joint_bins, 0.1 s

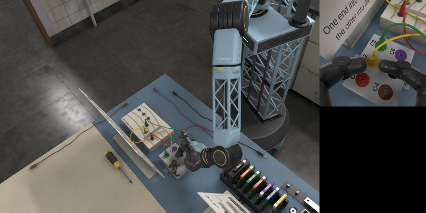R joints -46 67 13 75 111 -73 52, 686 488 71, 55 -56 -62, -72 -70 -2, 17, tips 0 -22 158, 30 122 160, 0 19 160, -30 124 157. Torso joints 577. Base. Camera 817 1085 1157, -12 -63 -77, -93 34 -13

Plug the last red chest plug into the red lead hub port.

128 128 128 128 128 127 128 29 128 128 128 128 128 128 128 128 128 128 128 128 128 128 128 128
